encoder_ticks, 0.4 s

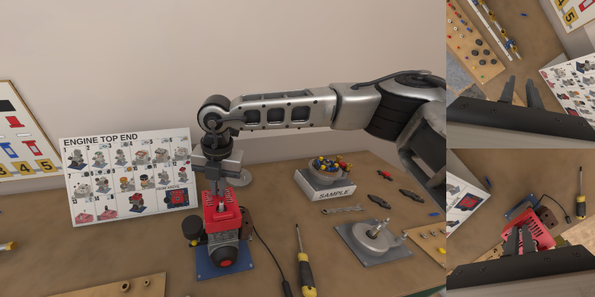R joints 101 22 -100 97 -81 83 97, 430 -49 211, 0 -1 -100, -39 -92 0, 8. L joints 97 84 -76 96 -100 99 -126, 415 512 316, 23 18 -96, 70 -72 3, 24. Torso joints 450. Base. Camera 128 -14 543, 82 -13 -55, -16 -99 0
3196,2300,905,3152,1125,2991,3147,8,3147,3002,1182,3144,905,3178,616,24,450,0,0,2048

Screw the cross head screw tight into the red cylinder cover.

3221,2294,873,3153,1149,2962,3719,0,3147,3002,1182,3143,905,3177,615,24,450,0,0,2048
